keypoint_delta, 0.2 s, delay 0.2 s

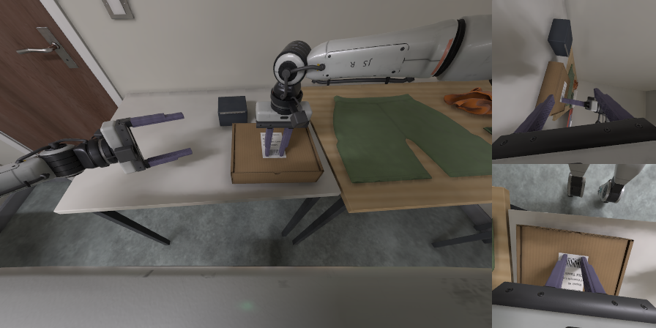R 90 402 337, 0 100 0, -100 0 0, 34. L -178 332 339, 88 15 46, 0 -95 31, 99. Base. Head 0 54. Camera 488, 0 81 58, 100 0 0

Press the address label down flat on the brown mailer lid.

R499502520501499501501500501 L500500500 B500500500 E499499
